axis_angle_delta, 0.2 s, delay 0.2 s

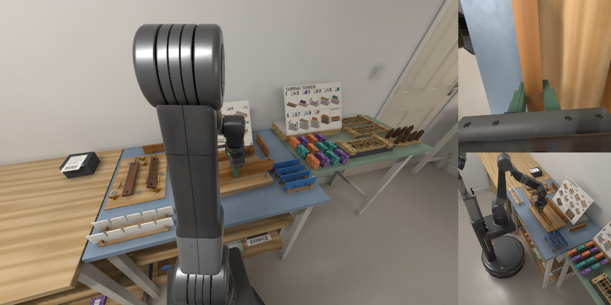R 406 -178 975, 0 -1 -100, 100 4 0, 24. Base. Camera -86 -23 1491, 76 -20 -62, -26 -97 0

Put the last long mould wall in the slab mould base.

position: 0.0 0.0 -3.4; rotation: 0.96 0.28 -0.05 0.2; gripper: 0.0
base: 0.0 0.0 0.0
